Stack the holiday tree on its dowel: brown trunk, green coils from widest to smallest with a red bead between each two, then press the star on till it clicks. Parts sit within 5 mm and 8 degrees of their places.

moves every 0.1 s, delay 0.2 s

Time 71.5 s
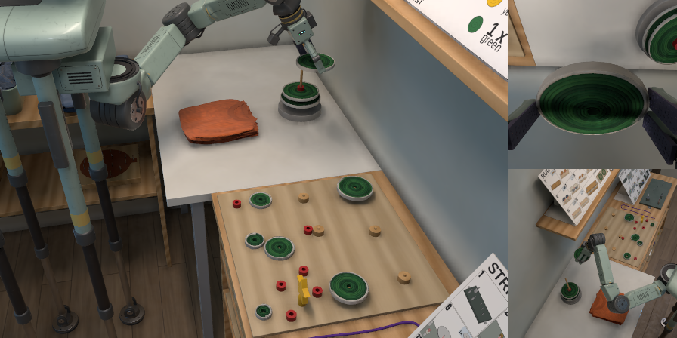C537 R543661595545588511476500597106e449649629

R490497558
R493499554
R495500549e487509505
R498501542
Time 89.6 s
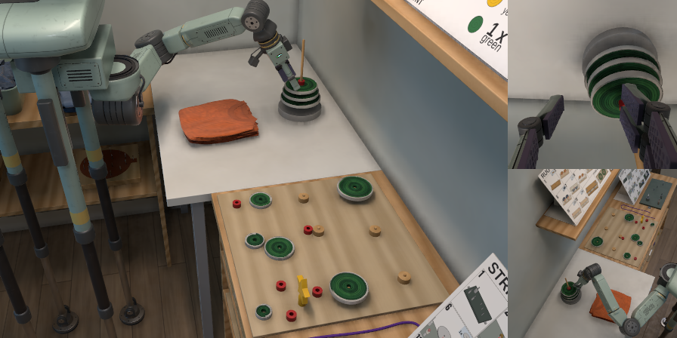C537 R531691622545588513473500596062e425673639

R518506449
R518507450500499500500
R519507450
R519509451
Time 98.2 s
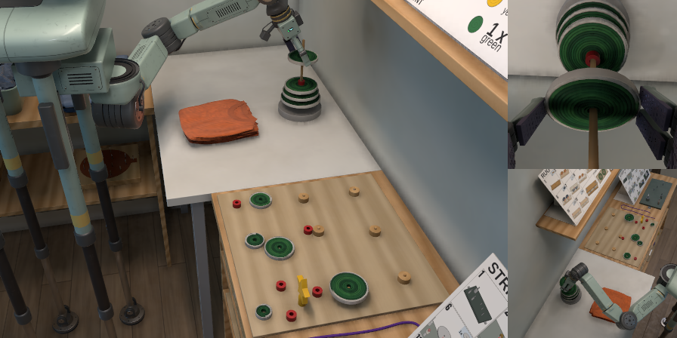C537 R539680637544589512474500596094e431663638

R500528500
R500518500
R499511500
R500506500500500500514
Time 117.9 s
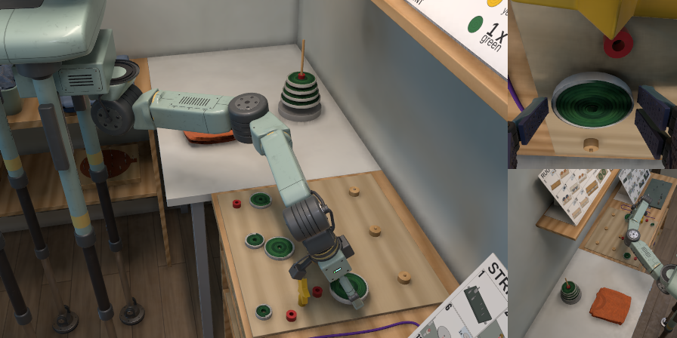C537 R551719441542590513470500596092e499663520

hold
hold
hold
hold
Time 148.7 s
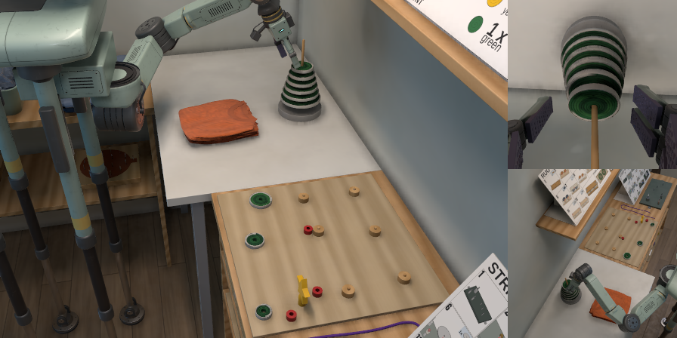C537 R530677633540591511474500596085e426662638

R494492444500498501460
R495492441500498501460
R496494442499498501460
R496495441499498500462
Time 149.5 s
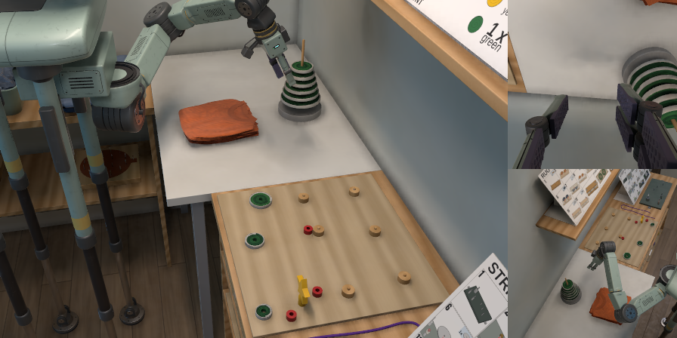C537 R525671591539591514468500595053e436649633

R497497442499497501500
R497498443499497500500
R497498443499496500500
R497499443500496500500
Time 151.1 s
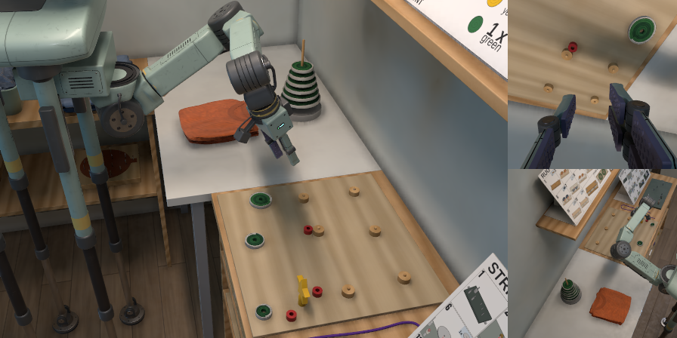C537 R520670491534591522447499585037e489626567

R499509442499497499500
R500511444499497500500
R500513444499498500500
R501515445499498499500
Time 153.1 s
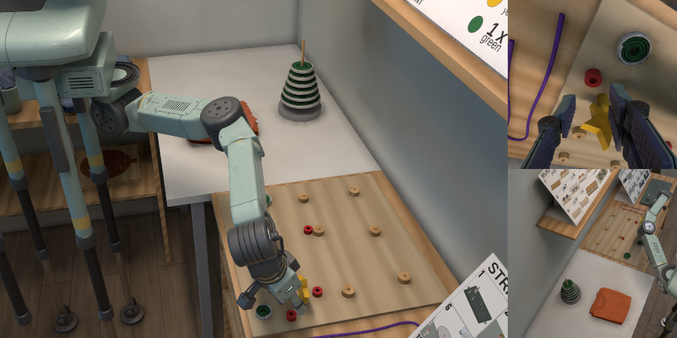C537 R520712425532591525439500579037e486654499

R500501500
R499507500
R499514500
R499516500
R500514501
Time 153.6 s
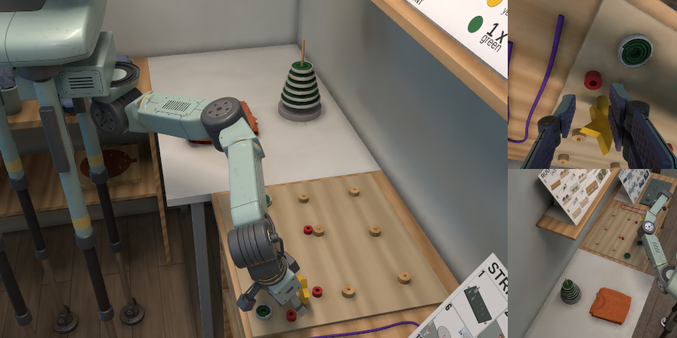C537 R520714425532591525439500579037e487654499

R500510501
R500506500
hold
hold
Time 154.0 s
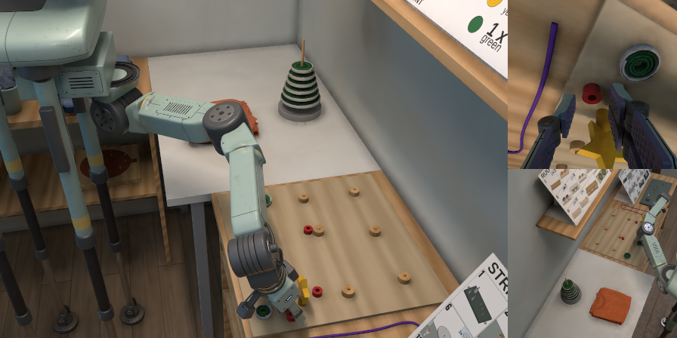C537 R520719425532591525439500579037e487657499

R500500500499500500477
hold
R501500500500500500500
hold
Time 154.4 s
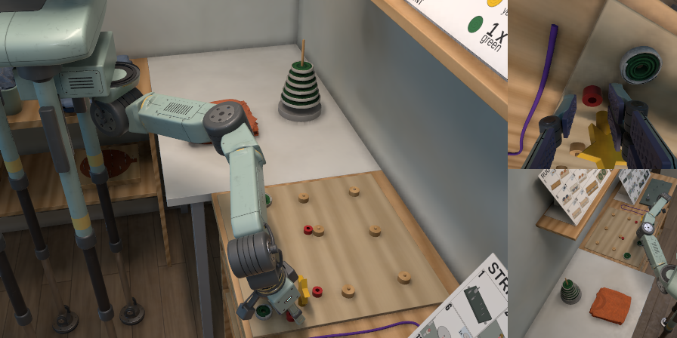C537 R520720425532591524439500579032e488657499

hold
hold
hold
hold
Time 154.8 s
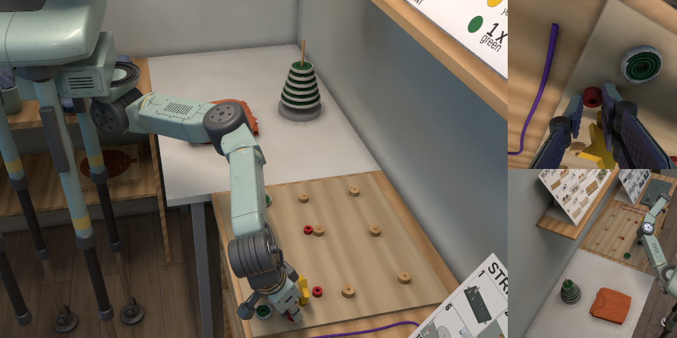C537 R520720425532591525439500579020e487657499

R500500500500500500490
hold
hold
hold
hold
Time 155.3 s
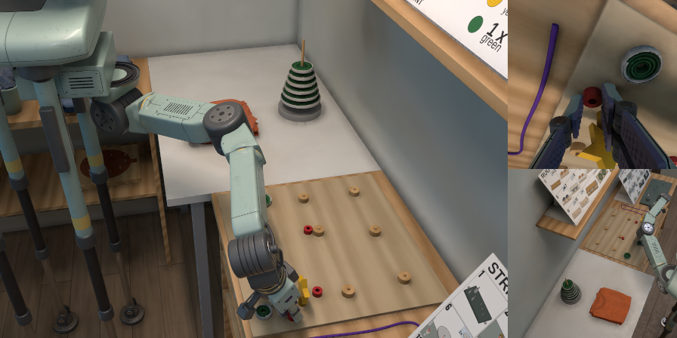C537 R520720425532591525439500579020e487657499

R500494500
R500486500
R500476500
R500467500
R499460500
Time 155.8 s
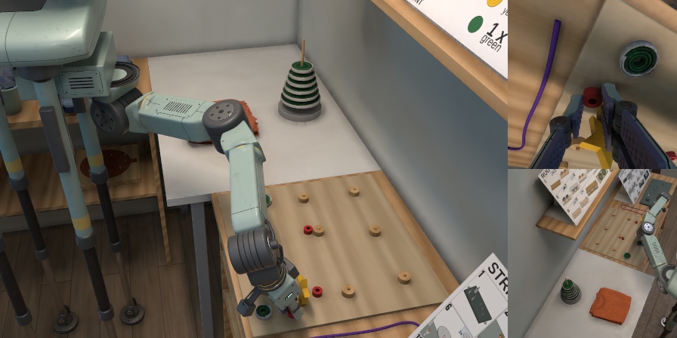C537 R520716425532591525439500580020e487656499

R500455502
R500458513
R501463526
R503469539e511472540
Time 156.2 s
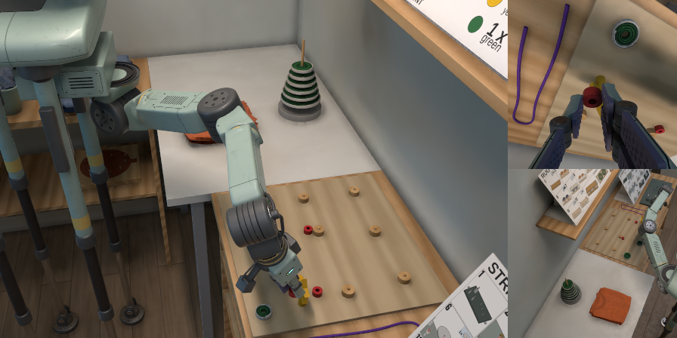C537 R520701425532591524439500580020e485649499

R503473548500501501500
R503478553501502501500
R503481555501502501500
R503483555501502501500
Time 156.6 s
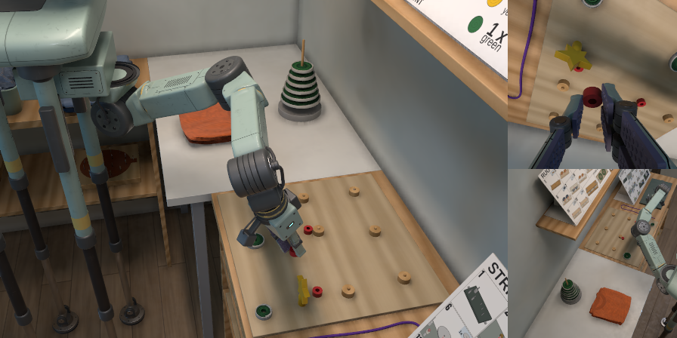C537 R521686443533591523441501581020e489637515

R502484556501502501500e506491556
R502485555501502501500e507500554
R504486557501502500500e503500556
R504487557500503500500e496495557
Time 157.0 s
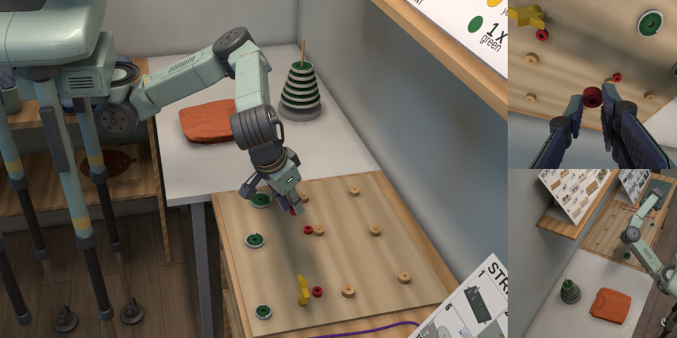C537 R522680462534591523443501582020e492630538

R503488558501503501500e491495557
R503488556501503501500
R504489557501503501500
R504489557500503501500
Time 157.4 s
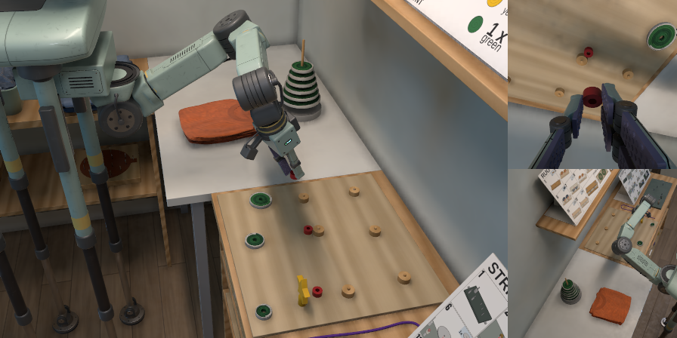C537 R524674489535591521447500585020e491629562

R504489557500504500500
R504490556501504500500
R504490557501503500500
R504491557501503501500
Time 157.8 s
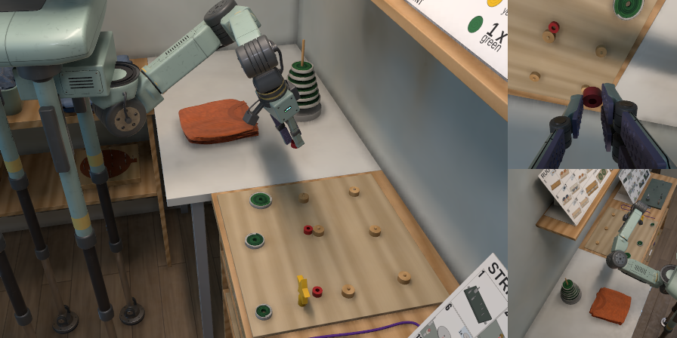C537 R525669512536591519453501588020e484629584

R504491558500504501500e470509544
R504491557500504500500e468509540
R504491558500503500500
R504492557501503500500
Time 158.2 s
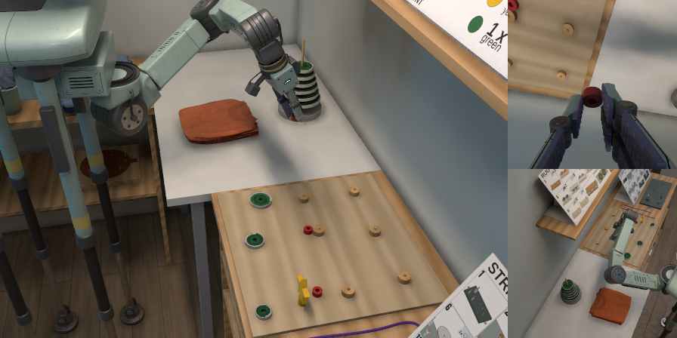C537 R527665536537591517458500591020e473633604

R505492556501503500500
R505492557501503500500
R505493556500503500500e470510522
R505493557500503500500e469508520
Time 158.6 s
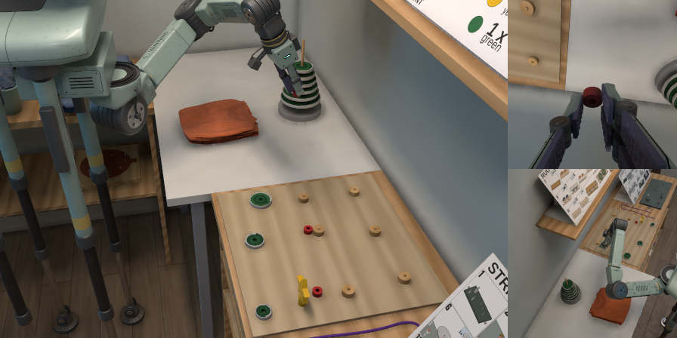C537 R528662557538591515461500592020e460639618

R505493557501503500500
R505494556501502500500e472503513
R506495556501502500500e471498510
R506494556e476500508
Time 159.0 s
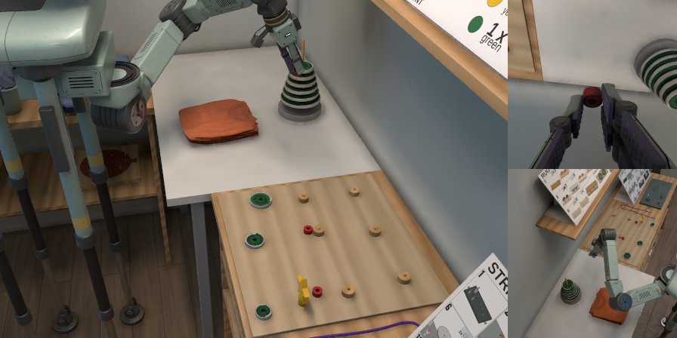C537 R531658583538591513467500594020e448643627

R506495556500501499500e484505507
R507497557
R507497557
R508498553501500500500
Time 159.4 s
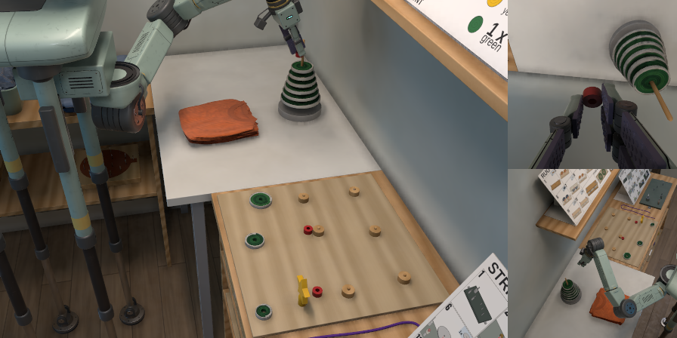C537 R534656607538591512468501595020e439644631

R508499548
R508500541
R508501532
R506502521
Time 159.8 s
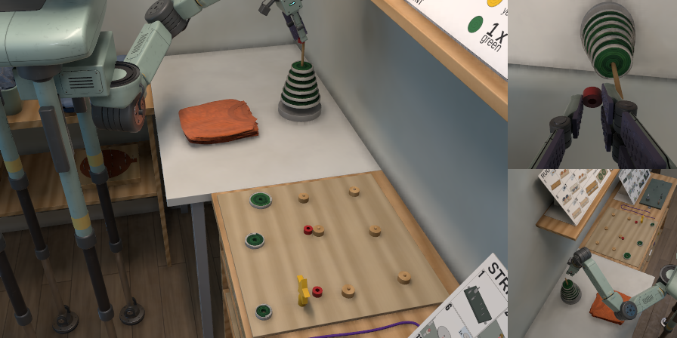C537 R537655629538592512469501595020e437646632

R504502512
R502501506
R501500502
hold
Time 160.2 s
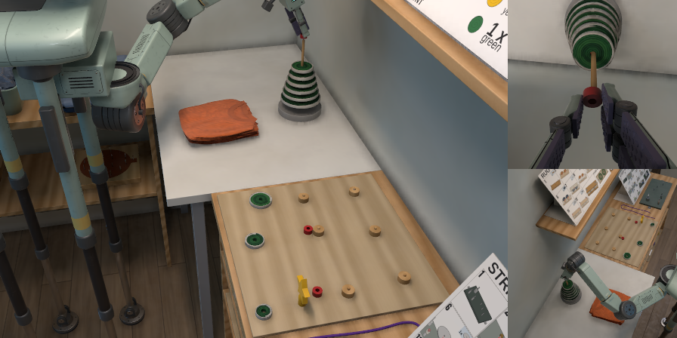C537 R539656637538591513469500595020e438647632

hold
R500501500
R500504500
R500507500
R500509500
R500513500
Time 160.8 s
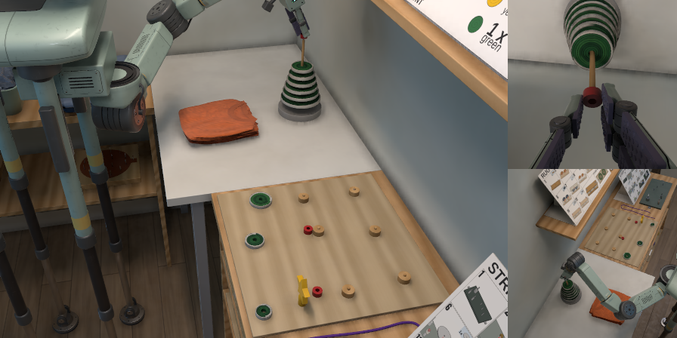C537 R539657637539591513469500595020e438647632

R500517500
R500524500
R500528499
R500532500
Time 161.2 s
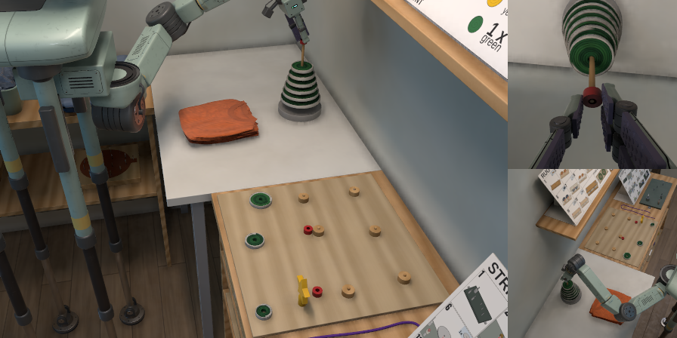C537 R539662638539591513468500595020e436650634

R500530500
R500525500
R500518500
R500510500
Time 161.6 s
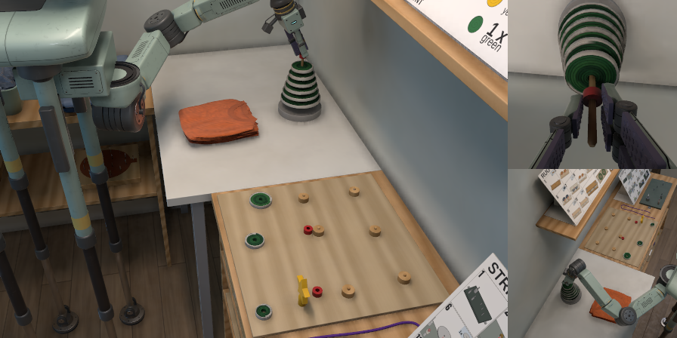C537 R539674637539591513469500595020e434657636

R500505500500500500514
hold
hold
hold
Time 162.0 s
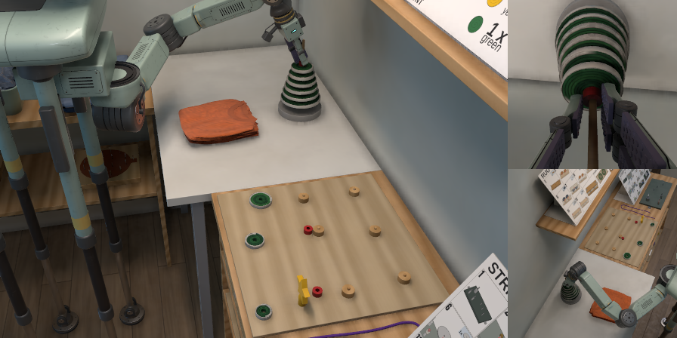C537 R539680637539591513469500595020e433660637

hold
hold
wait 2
R494497498e497503501
R487493496
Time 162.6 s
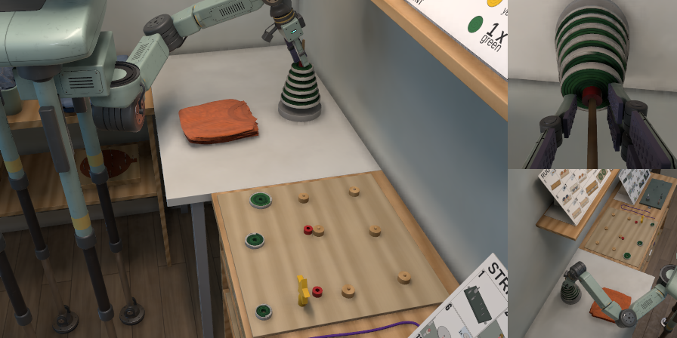C537 R539680637539591513469500595034e433660637

R480489493
R475487490500500500540
R475491480
R478497470
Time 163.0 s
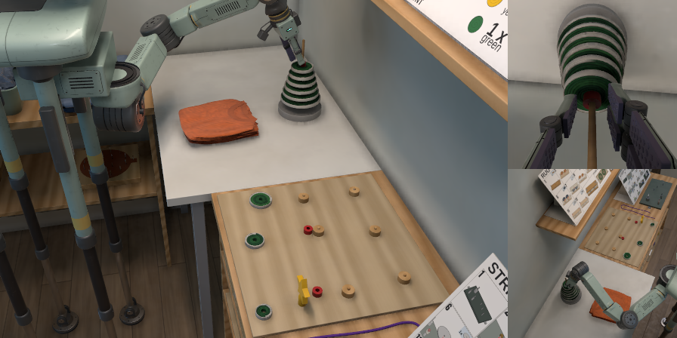C537 R536678636539591513469500595034e429660637

R481504458499499500500
R483508450499498501500
R485511446500497501500
R487513445500497501500
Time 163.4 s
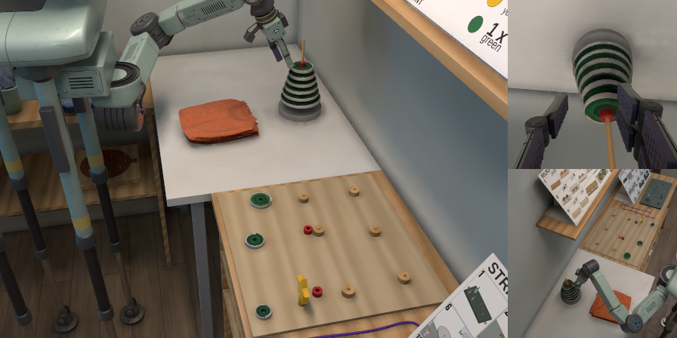C537 R525675624539591513468500595058e422659638

R488514444499496500500
R489514445499496500500
R490515446499496501500e523492495
R491516447499496501500e527492494
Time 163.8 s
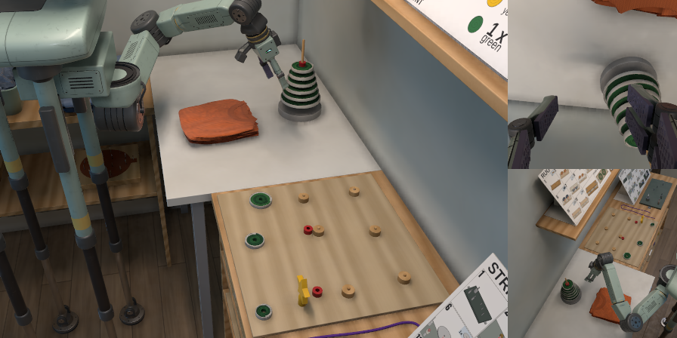C537 R519680605538591515464499593074e424657637

R492516446499496500500e531490491
R491517445500496500500
R491517447500496501500
R491517447499496501500
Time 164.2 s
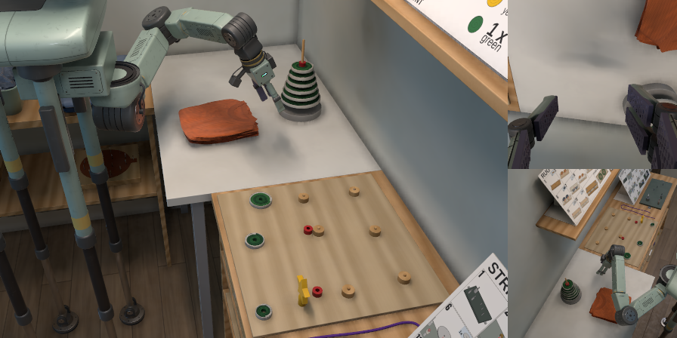C537 R515687579537591518457500590074e435653635

R492518448499497500500
R492519446499497500500
R493520447499497500500
R492521447499497500500
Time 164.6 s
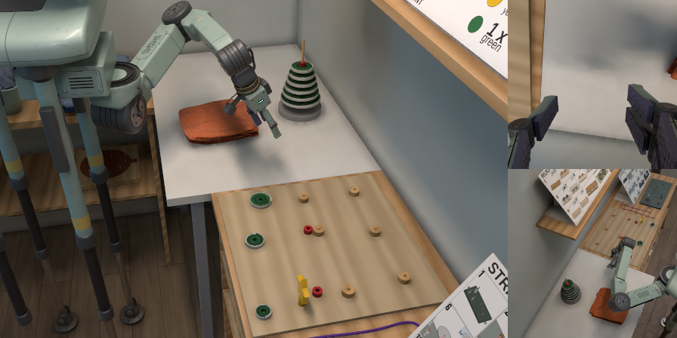C537 R511694557536591520452499588074e452646626

R492522448499497500500e548494457
R493522450e545499456
R494522455500499500500
R496519465
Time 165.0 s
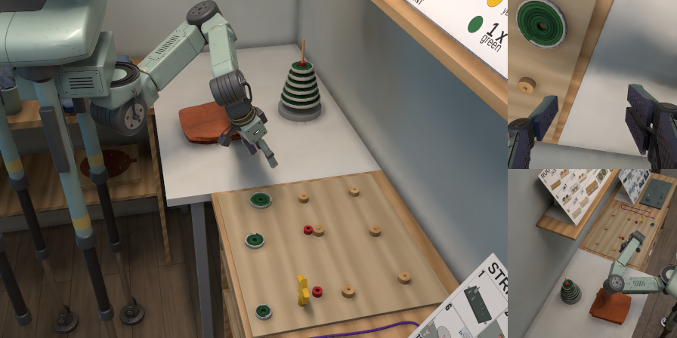C537 R508703535535591522447500585074e471641611

R497514476499500500500
R498511484
R499506493
R500502498
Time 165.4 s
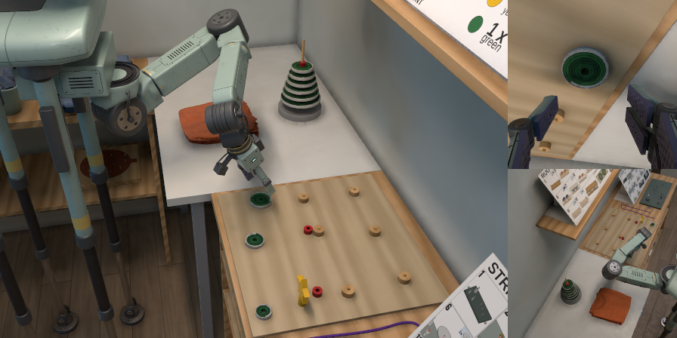C537 R506711520535591523446500584074e485641595

R500500500
hold
R500501500
R499507500
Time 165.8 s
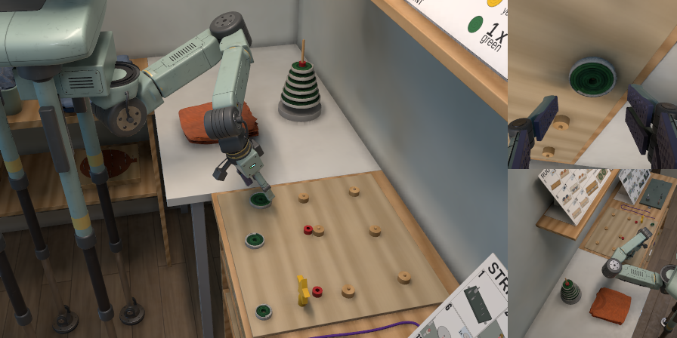C537 R505713518535591522447500585074e486642594

R499514500
R500516500
R500513500
R500509500
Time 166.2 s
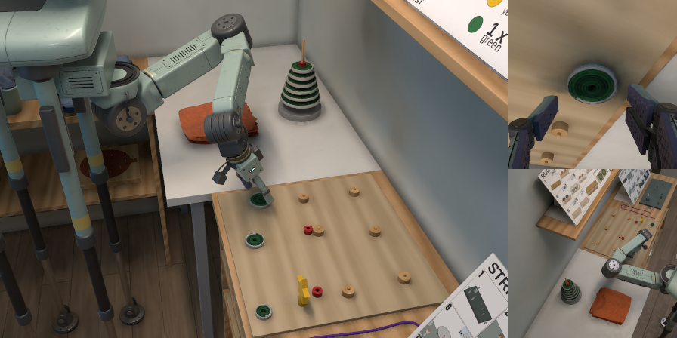C537 R505716518535591522447500585074e487643593

R500506499
hold
R500501500
hold
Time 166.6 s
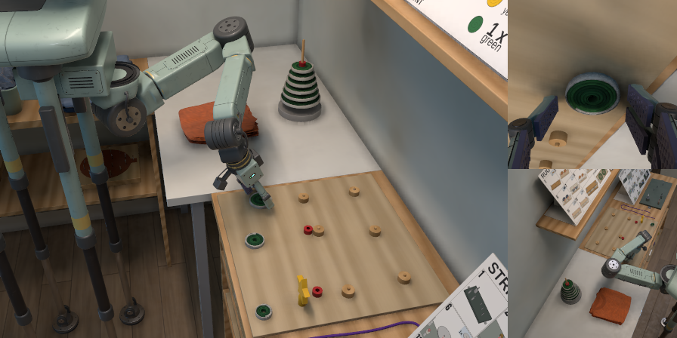C537 R505720518535591522447500585074e488645593

R500500500500500500474
hold
hold
hold
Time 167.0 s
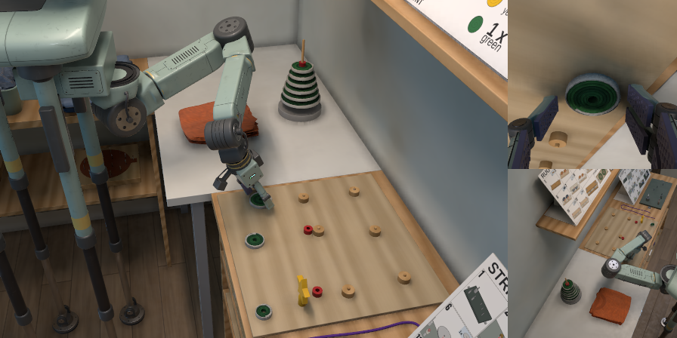C537 R505720518535591522447500585073e488645593

hold
hold
hold
hold
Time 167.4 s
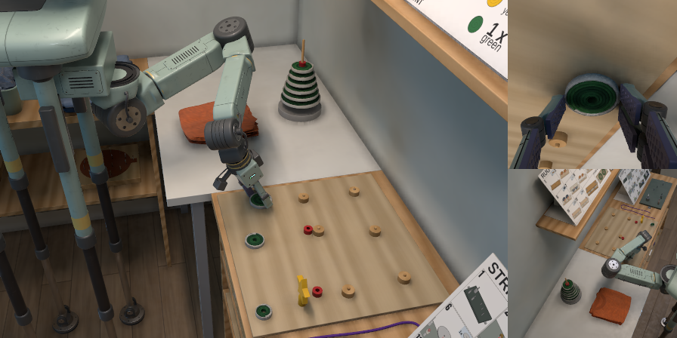C537 R505720518535591522447500585058e488645593

hold
hold
R500494500
R500487501
R501478506
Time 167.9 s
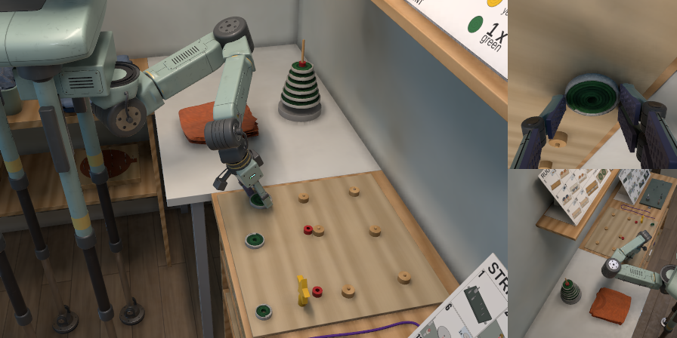C537 R505720518535591522447500585058e488645593

R502472513
R504465524
R505462534500502500500e468494536
R507462540500503500500
